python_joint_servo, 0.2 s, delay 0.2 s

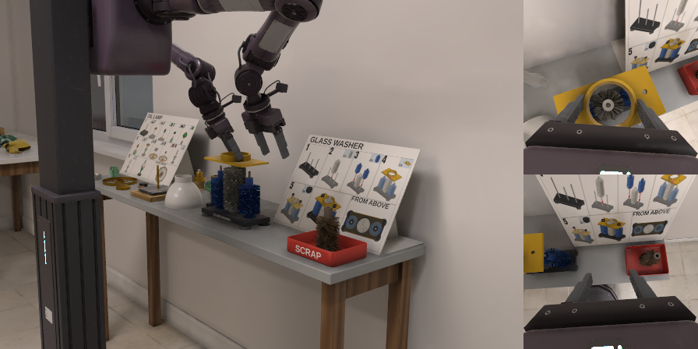R joints 90 70 -122 137 -50 -45 -38, 367 -227 996, 43 0 -90, 1 -100 0, 68. L joints 80 35 -115 113 -41 -40 -50, 444 48 951, 44 -20 -88, -41 -91 0, 93. Torso joints 874. Base. Camera -641 -1403 1221, 62 76 -18, 77 -63 1
right.servo_j([1.572, 1.221, -2.132, 2.390, -0.876, -0.778, -0.659])
right.gripper.move(0.068)
left.servo_j([1.402, 0.603, -2.008, 1.976, -0.720, -0.703, -0.872])
left.gripper.move(0.093)
torso.move(0.874)
base.move(0.000, 0.000, 0.000)

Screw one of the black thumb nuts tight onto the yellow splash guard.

right.servo_j([1.559, 1.252, -2.130, 2.390, -0.852, -0.776, -0.704])
right.gripper.move(0.071)
left.servo_j([1.378, 0.598, -2.031, 1.949, -0.661, -0.712, -0.915])
left.gripper.move(0.078)
